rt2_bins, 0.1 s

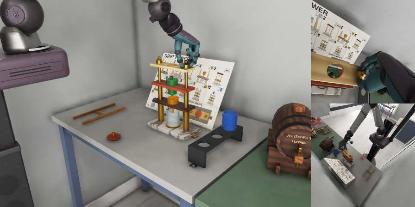R 558 -172 297, 0 0 -100, 98 -21 0, 18, tips 15 30 124, 23 63 125, 6 63 125, -10 40 63, -21 40 57. Base. Camera -166 -886 526, 58 73 -36, 77 -64 -4

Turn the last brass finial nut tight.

0 128 128 128 128 128 122 249 128 128 128 128 128 128 128 128 128 128 128 127 128 128 128 128 128 128
